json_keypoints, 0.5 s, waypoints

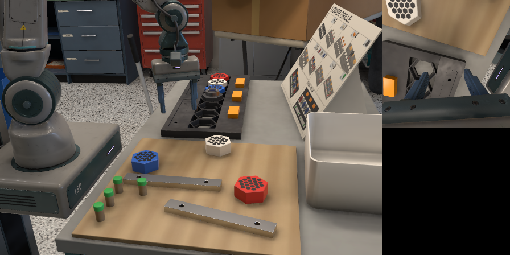R 374 129 909, 1 0 -100, -93 -37 -1, 68. Camera 624 -800 1276, -21 89 -41, 98 21 -5
{"arm": {"points": [373.1, 128.8, 1029.2, 415.1, 145.7, 909.6, 333.4, 113.0, 908.7]}}

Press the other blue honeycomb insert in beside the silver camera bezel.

{"arm": {"points": [345.7, -53.1, 1025.1, 387.7, -42.0, 904.9, 302.8, -65.0, 905.3]}}
